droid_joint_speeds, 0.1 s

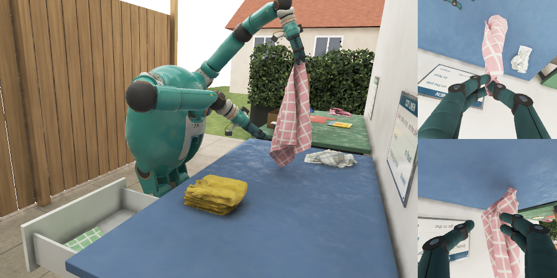R joints 73 76 -64 133 48 -40 -41, 475 -93 1025, 59 57 -57, -69 72 0, 45, tips 0 -32 145, 12 30 147, -12 30 147. L joints 147 37 -111 54 -54 86 146, 566 61 1318, 40 2 -92, -25 96 -9, 0, tips 0 7 145, 12 -2 147, -12 -4 144. Torso joints 477. Base. Camera 780 -1163 1290, -43 86 -26, 89 46 4

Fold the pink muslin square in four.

[0.00, 0.00, 0.00, 0.00, 0.00, 0.00, 0.00, 0.64, 0.000, 0.000, 0.000, 0.000, 0.000, 0.000, 0.000, 0.000, 0.000, 0.00, -0.03, -0.03, -0.06, 0.03, 0.02, 0.24, 1.00, 0.000, 0.000, 0.000, 0.000, 0.000, 0.000, 0.000, 0.000, 0.000, 0.000, 0.000, 0.000, 0.00]
